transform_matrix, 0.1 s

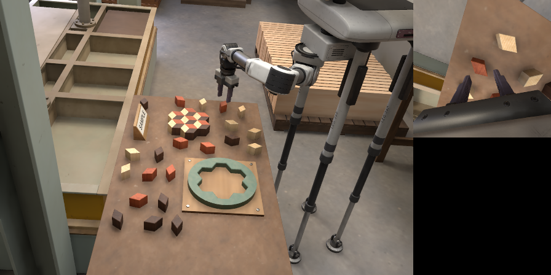R 550 -118 80, 0 1 -100, -37 93 0, 50. Base. Camera 1164 1357 1020, -28 -75 -59, -95 29 9
matrix: -0.929 -0.370 0.004 0.550 -0.370 0.929 0.006 -0.118 -0.006 0.005 -1.000 0.080; gripper: 0.050
base: 0.000 0.000 0.000

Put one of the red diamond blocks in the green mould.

matrix: -0.927 -0.374 0.007 0.548 -0.374 0.928 0.001 -0.125 -0.007 -0.002 -1.000 0.071
